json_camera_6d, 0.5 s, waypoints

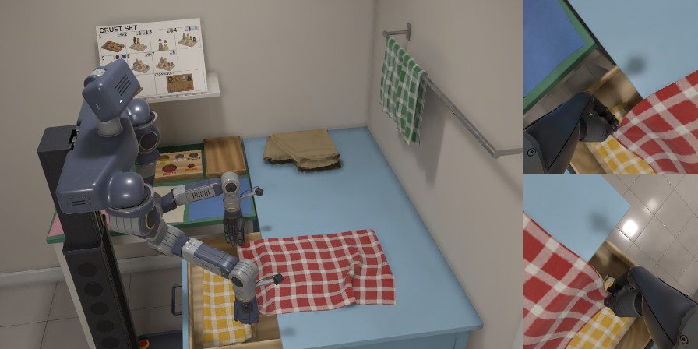R -36 433 1728, -6 18 98, 12 98 -18, 0, tips 16 45 124, 21 53 126, 5 49 124, -12 47 122, -27 49 109. L -78 253 1992, 13 98 -18, 6 -19 -98, 0, tips 14 -45 124, 22 -50 126, 5 -49 126, -13 -47 121, -28 -49 109. Base. Camera 2117, -4 -82 -57
{"right": {"position": [-0.036, 0.433, 1.728], "rotation": [0.991, -0.108, 0.084, 0.122, 0.977, -0.176], "gripper": 0.000, "thumb": [0.016, 0.045, 0.124], "index": [0.021, 0.053, 0.126], "middle": [0.005, 0.049, 0.124], "ring": [-0.012, 0.047, 0.122], "little": [-0.027, 0.049, 0.109]}, "left": {"position": [-0.078, 0.253, 1.992], "rotation": [0.991, -0.112, 0.079, 0.056, -0.191, -0.980], "gripper": 0.000, "thumb": [0.014, -0.045, 0.124], "index": [0.022, -0.050, 0.126], "middle": [0.005, -0.049, 0.126], "ring": [-0.013, -0.047, 0.121], "little": [-0.028, -0.049, 0.109]}, "base": [0.000, 0.000, 0.000]}

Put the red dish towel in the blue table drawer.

{"right": {"position": [-0.035, 0.434, 1.729], "rotation": [0.991, -0.107, 0.084, 0.121, 0.977, -0.178], "gripper": 0.000, "thumb": [0.020, 0.079, 0.103], "index": [0.019, 0.030, 0.115], "middle": [0.005, 0.041, 0.120], "ring": [-0.012, 0.048, 0.122], "little": [-0.027, 0.049, 0.109]}, "left": {"position": [-0.077, 0.254, 1.993], "rotation": [0.991, -0.107, 0.082, 0.061, -0.185, -0.981], "gripper": 0.000, "thumb": [0.020, -0.079, 0.104], "index": [0.018, -0.027, 0.114], "middle": [0.005, -0.037, 0.119], "ring": [-0.013, -0.047, 0.121], "little": [-0.028, -0.049, 0.109]}, "base": [0.000, 0.000, 0.000]}
